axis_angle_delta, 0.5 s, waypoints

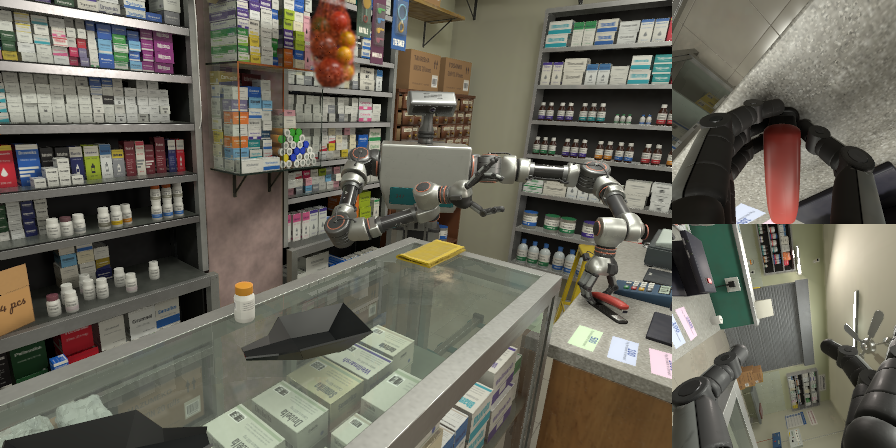R 529 201 1226, 41 90 16, -2 -16 99, 76, tips 0 -48 145, 23 103 129, 0 46 147, -23 103 129. L 457 574 884, 5 0 -100, -13 99 -1, 27, tips 0 22 144, 23 -9 142, 0 -24 146, -23 -22 146. Base. Camera 1848 -121 1465, -96 -13 -27, -14 99 3

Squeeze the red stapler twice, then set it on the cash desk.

right position: 0.0 0.0 0.0; rotation: -0.81 0.57 0.12 0.3; gripper: 7.6; thumb: 0.0 0.0 0.0; index: 0.0 0.0 0.0; middle: 0.0 0.0 0.0; ring: 0.0 -0.1 0.0
left position: 0.0 0.0 -0.1; rotation: -0.37 0.31 -0.87 0.8; gripper: 4.5; thumb: 0.0 1.1 0.0; index: 0.0 -2.0 0.4; middle: 0.0 -0.6 0.0; ring: 0.0 -0.8 0.0
base: 0.0 0.0 0.0
